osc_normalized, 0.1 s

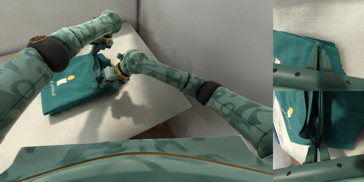R 414 138 871, -5 73 -69, 30 -64 -70, 8. L 638 209 875, 5 62 -79, 33 -75 -57, 8. Base. Camera 148 -4 1310, 46 -2 -89, -5 -100 0

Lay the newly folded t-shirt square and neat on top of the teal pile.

[0.005, -0.011, -0.005, 0.023, 0.006, -0.002, 0.93, 0.004, -0.006, -0.002, 0.020, 0.003, -0.005, 0.85, 0.000, 0.000, 0.000]
